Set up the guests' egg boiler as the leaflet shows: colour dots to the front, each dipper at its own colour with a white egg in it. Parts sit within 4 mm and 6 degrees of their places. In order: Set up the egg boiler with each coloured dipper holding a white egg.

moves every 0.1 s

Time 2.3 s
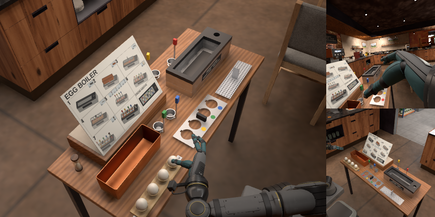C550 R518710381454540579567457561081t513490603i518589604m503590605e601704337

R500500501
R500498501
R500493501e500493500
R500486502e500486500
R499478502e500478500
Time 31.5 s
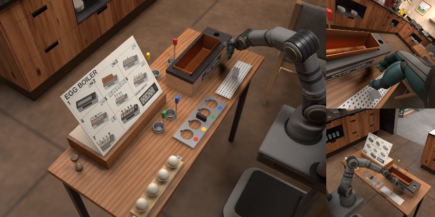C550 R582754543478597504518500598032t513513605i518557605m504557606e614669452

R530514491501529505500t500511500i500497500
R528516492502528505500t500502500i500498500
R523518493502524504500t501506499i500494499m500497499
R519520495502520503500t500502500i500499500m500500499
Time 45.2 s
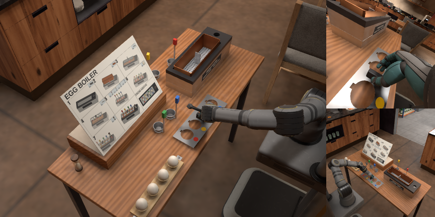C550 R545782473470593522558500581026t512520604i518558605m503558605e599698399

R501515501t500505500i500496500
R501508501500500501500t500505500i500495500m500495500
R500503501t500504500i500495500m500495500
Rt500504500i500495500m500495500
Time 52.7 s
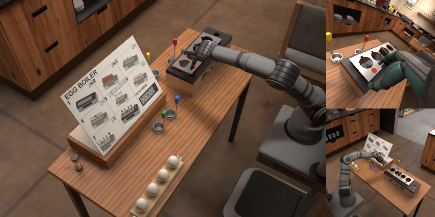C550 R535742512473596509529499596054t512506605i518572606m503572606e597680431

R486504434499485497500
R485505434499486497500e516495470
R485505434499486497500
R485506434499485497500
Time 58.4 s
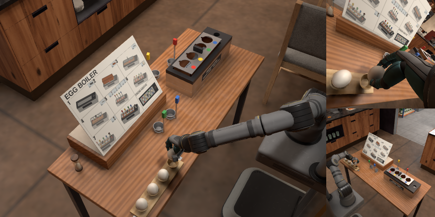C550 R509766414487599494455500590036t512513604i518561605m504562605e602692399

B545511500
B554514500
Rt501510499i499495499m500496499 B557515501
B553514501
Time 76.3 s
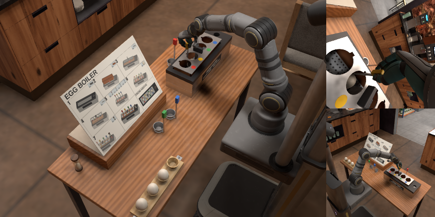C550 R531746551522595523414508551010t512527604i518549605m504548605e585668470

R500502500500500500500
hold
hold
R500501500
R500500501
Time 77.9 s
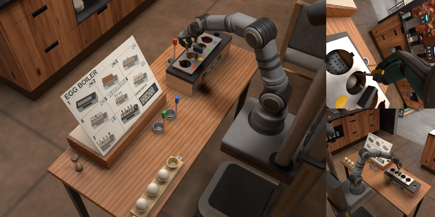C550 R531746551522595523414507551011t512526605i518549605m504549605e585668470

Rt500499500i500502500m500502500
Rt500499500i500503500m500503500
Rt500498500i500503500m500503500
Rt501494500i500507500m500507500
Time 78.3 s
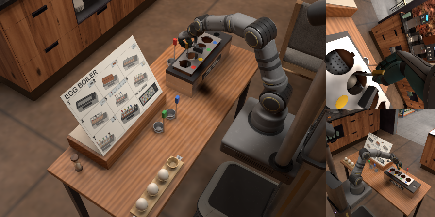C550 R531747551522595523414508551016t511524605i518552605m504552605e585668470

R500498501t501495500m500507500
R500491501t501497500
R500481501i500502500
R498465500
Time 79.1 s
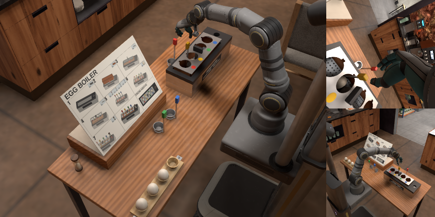C550 R527728548521595525412507546039t512514605i518565605m504565605e589665466

R469466457501478500500
R464481450500476501500
R461492446500475501500
R459501444500475501500
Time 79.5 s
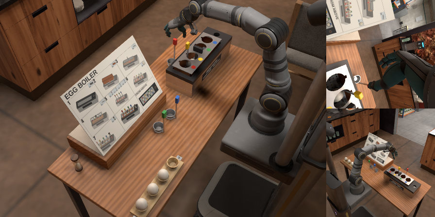C550 R516719533513594530403506522054t512506605i518572605m504573605e592664462

R459507442500475501500
R459511441500476501500
R460513441500476501500
R462515440500477501500
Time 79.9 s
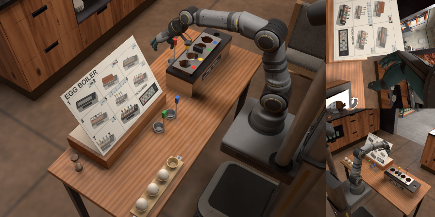C550 R501722514503594533400505494054t512506605i518572605m504573605e590664460

R464516440500478501500
R467517438500478501500
R470516437500478501500
R473516435500479501500
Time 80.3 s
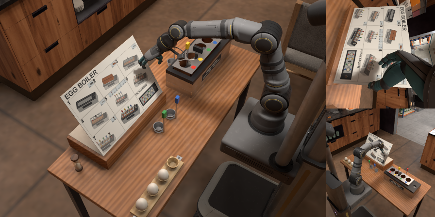C550 R489727493494594533405505469054t512506605i518572605m504573605e586665459

R476516434500479501500
R478516433500479501500
R481516433500479501500
R485516432500479501500
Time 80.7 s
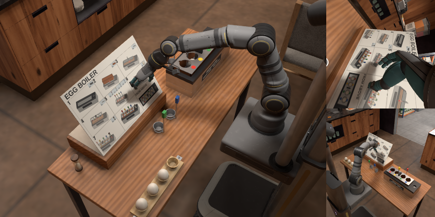C550 R481733471485594531415504447054t512506605i518572605m504573605e582666458

R488516431499479501500
R492516431499479501500
R494517431499479501500
R498517431500478501500
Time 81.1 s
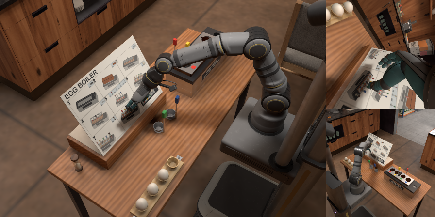C550 R476738448477594526431504428054t512506605i518572605m504573605e578668456

R500517430499478501500e485508490
R504517430499477501500
R506518431499477501500
R509519432499476502500
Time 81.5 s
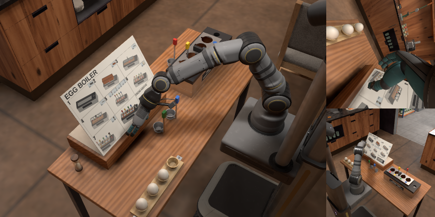C550 R476744424471594519452503413054t512506605i518572605m504573605e572671453

R510519433499475501500
R512519435499475501500
R512520436499475501500
R512522439499475501500
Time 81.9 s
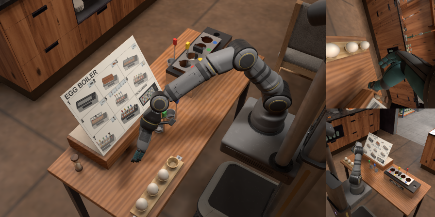C550 R479751401465593510478502402054t512506605i518572605m504573605e566676450

R511523440498475501500
R509524443498475501500
R507525445498476501500
R504526451499480501500
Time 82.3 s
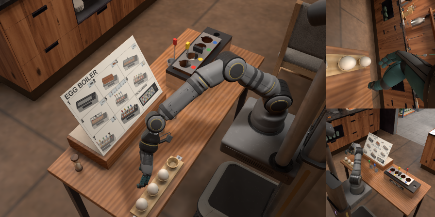C550 R482759381463593498507501400054t512506605i518572605m504573605e557686446

R502526457499485501500
R500524470
R500520482
R500512493
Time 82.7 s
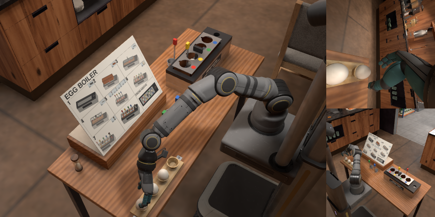C550 R482768369464593493520500402054t512506605i518572605m504573605e551696439

hold
hold
R500500501
hold
hold
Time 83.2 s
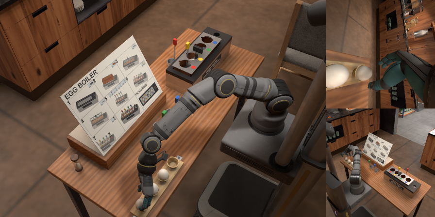C550 R482769368463593493520500402054t512506605i518572605m504573605e551697439

R500505501
R501512501500499499500
R501521502
R501526502t500502500i500496500m500497500
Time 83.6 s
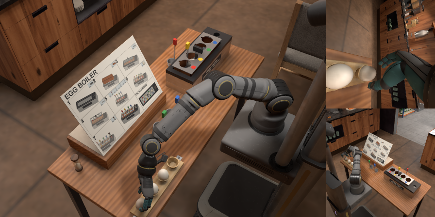C550 R482774368464593492521500402054t512506605i518572605m504573605e550699439

R500525501t500505500i500494500m500495500
R500519501m500495500
R500511500i500495500m500495500
R501505501t500504500i500495500m500495500
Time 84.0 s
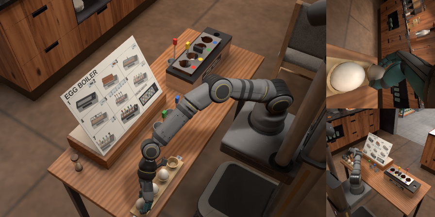C550 R482780368464593492521500402043t512511605i518566605m504567605e548703439

Rt500504500i500495500m500495500
Rt500504500i500501500m500495500
Rt500499500i500501500m500495500
Rt500502500i500498500m500499500
Rt501508499i500494500m500498499
Rt501511498i500493499
Rm500497499
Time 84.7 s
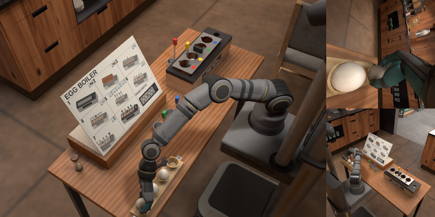C550 R482780368464593492521500402037t513514604i518564605m504563605e548703439

Rt501510499i500492499m500495499
hold
Rt500510499
R500495501
R500487501
R500473502
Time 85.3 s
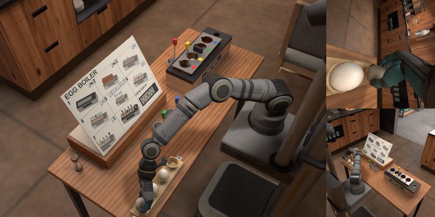C550 R482778368464593492521500402037t512514605i518563606m504562605e548702439

R501459505500501500500
R502447512500505500500
R504439524500511500500e525454512
R506439537500517500500t501512498e534447517
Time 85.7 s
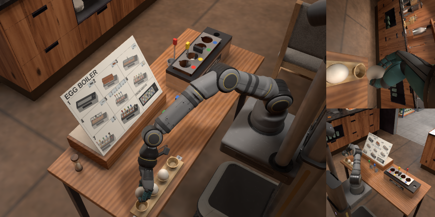C550 R482761373463593495514500401037t512514605i518563606m504562605e553692441

R507445550500524500500t501514498i499491499m500495499e542445519
R508455560500528500500t501515497i499491498
R509464568500531500500
R510473573500531500500
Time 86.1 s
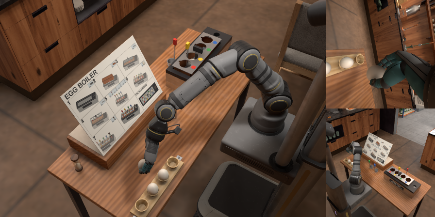C550 R485746392463593506482500402036t512514605i518563605m503562605e568675448

R510479575500532500500
R510485576500532499500
R509489577500532499500
R509492578501531499500
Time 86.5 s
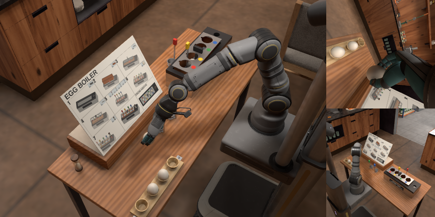C550 R489741417468593519449499414036t512514604i518563605m503562605e583666451

R510495578501531499500
R510496578501531500500
R510498579500532500500
R509498579500532500500
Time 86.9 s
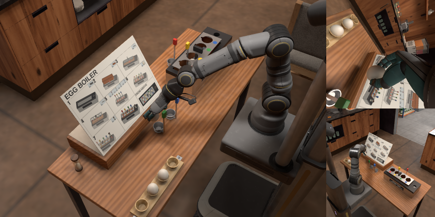C550 R493740443476593529422500438036t512514604i518563605m503562605e593662451

R509498579500532500500
R509498579501531500500
R509498579501531500500
R509497579501531500500
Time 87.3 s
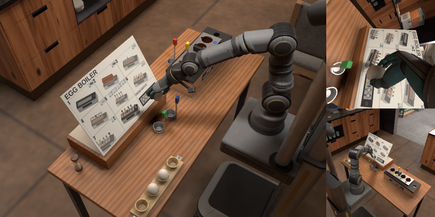C550 R497740469488593535405500469036t512514604i518563605m503562605e596661452

R509497579501532499500
R509498579501532499500
R509498580501532500500
R509498580501532500500
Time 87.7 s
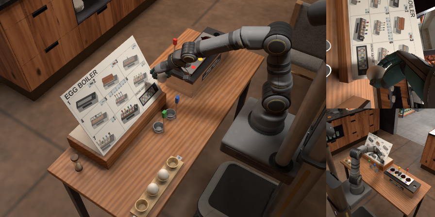C550 R501739494502593537400500505036t512514604i518563605m503562605e594662454

R509498580501531500500
R509500580501531500500
R509502581501531500500
R508505580501532500500
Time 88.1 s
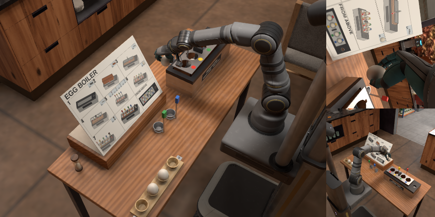C550 R505739520515593534408500539036t512514604i518563605m503562605e587665458

R509508580501532500500
R509513579501531500500
R509519577501531500500e455534523
R508528574501531499500
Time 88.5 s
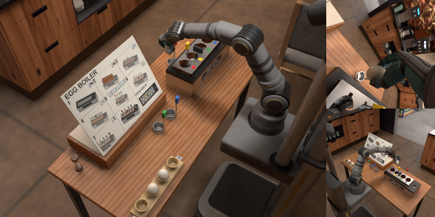C550 R509744545526593526428501570036t512514604i518563605m503562605e574672465

R507537569501531499500
R507546561502527499500
R506555550502520500500
R505558536501513500500
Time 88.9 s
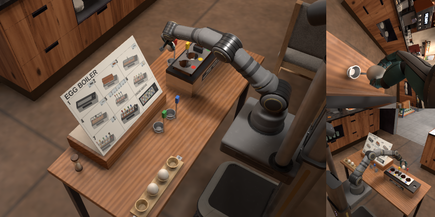C550 R512758565534592518452501588036t512514604i518563605m503562605e561689476

R503556523
R502547513
R501535506
R501522502
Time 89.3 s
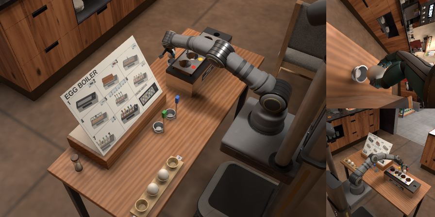C550 R513773569535592517455501589036t512514604i518563605m503562605e557701482

hold
hold
hold
hold
R501503500501500500500
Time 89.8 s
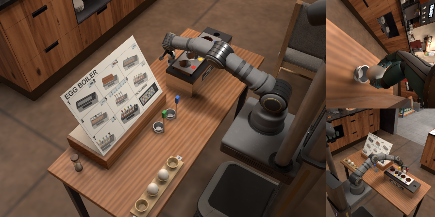C550 R513775569534592517455500589036t512514604i518563605m503562605e556702482

R501507499
R501510499
R501512499
R501514500
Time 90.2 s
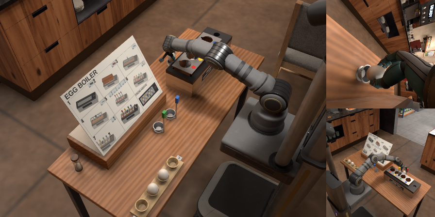C550 R513778569535592518455500589036t512514604i518563605m503562605e555703481

R501515500
R500515500
R500512500
R500508500
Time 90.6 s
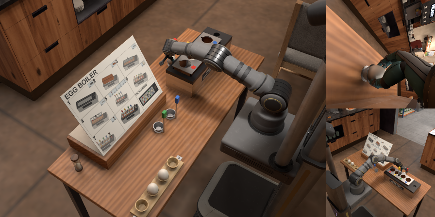C550 R513783569535592518455500589036t512514604i518563605m503562605e555706482

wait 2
Rt500511499i500493499
Rt500504500i500498500m500498500
Rt500499500i500501500m500501500
Rt500499500m500502500
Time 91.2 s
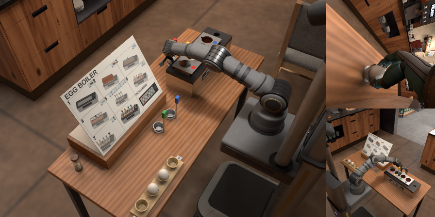C550 R513784569534592518455499589039t512512605i518564605m503563606e554707482

Rt500498500i500502500m500502500
Rt501498500i500502500m500503500
Rt501495500i500506500m500507500
R500499500t501494500i500510500m500509500
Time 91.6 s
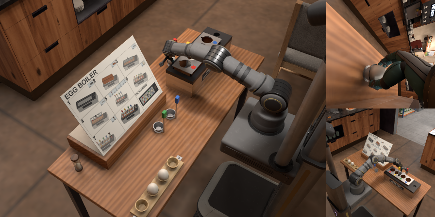C550 R513784569534592518455500589047t512509605i518568605m503568606e554707482

R500492501i500510500
R500483501i500504500m500503500
R501469500500501501500t500499500
R501457500500502501500t500503500i500497500m500497500
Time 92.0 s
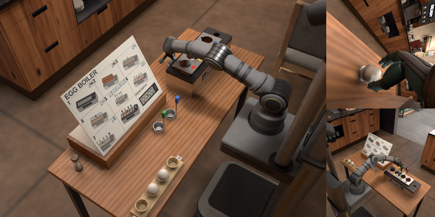C550 R513778569534592518455499589056t513505605i518574605m503573606e555704481

R501443501498506504500t500509500i500492500m500491500
R502436502497512508500t500512500i500488500m500488500
R503439503495519513500t500511500i500488500m500492500
R504447503494524516500t500503500i500495500m500494500
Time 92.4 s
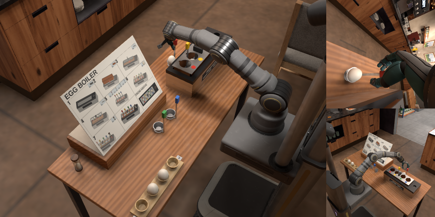C550 R513758569527596510469499595033t513517605i518562605m503562606e559695481

R504453504495528518500t500503500i500496500
R504457504496529519500t500502499i500497499m500497499
R505457505498529520500t500508498i500494499m500496499
R507459506499529521500t500501500i500499500m500500499
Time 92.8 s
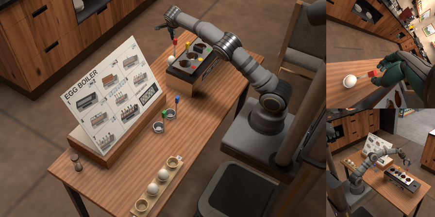C550 R514744570506600501501499600024t513521604i518557605m503558605e562693482

R510464510501529521500m500501500
R512472514503529520500i500502501
R512492515505528519500
R510513513506526517500i500501500
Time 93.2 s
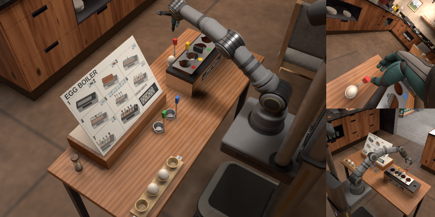C550 R517736574484598506534500594028t513519605i518559606m503559605e564690482

R507529508505521514500
R504535504504515510500
R502530502
R501524501502504502500
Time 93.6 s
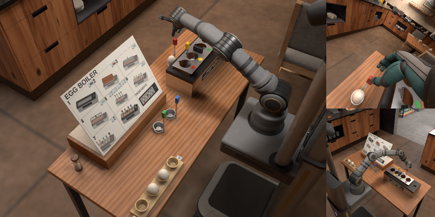C550 R518747576475596514550500587028t513519605i518560605m503559605e562691480

R501514500
hold
hold
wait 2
R500505501499500500500
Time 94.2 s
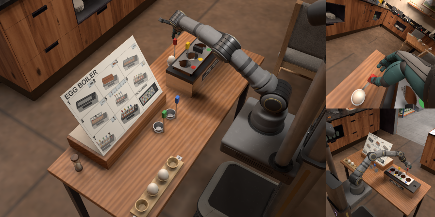C550 R518749576475596515550499586028t513519605i518560605m503559605e561692479

R500512501499501500500
R500521501
R500525500t500503500i500497500m500498500
R500524500t500506500i500495500m500496500
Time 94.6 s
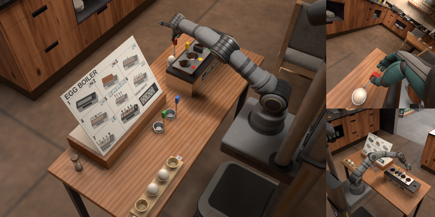C550 R518755576475596515551500586027t513519605i518559605m503559605e559695480

R501519500i500495500m500496500
R500510500t500505500i500495500m500496500
Rt500504500i500495500m500496500
R500501500t500505500i500495500m500496500
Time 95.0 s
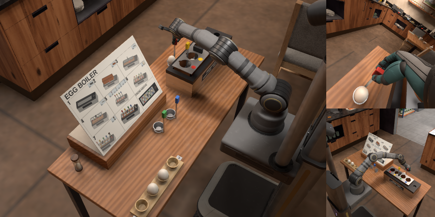C550 R518760576475596515551500586016t513526605i518553605m503554605e559696480

Rt500505500i500494500m500495500
Rt500500499i500498500m500495500
Rt500500499i500500499m500495500
Rt500507498i500495498m500500499
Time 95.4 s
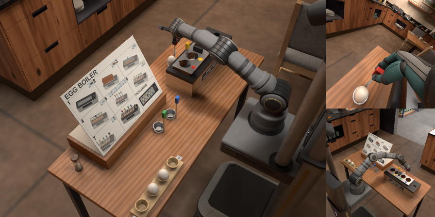C550 R518760576475596515551500586012t513526605i518550606m503550606e559696480

Rt501513497i500493498m500500499
Rt501517495i499490497m500498498
hold
Rm501495498
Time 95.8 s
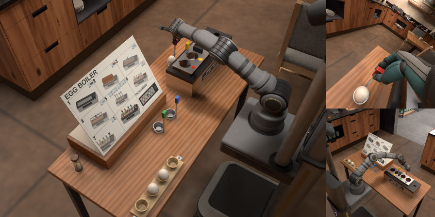C550 R518760576475596515551500586010t512528604i517550606m503551605e558696480

hold
R501495500
R501487500
R500473500
R500458500500499501500
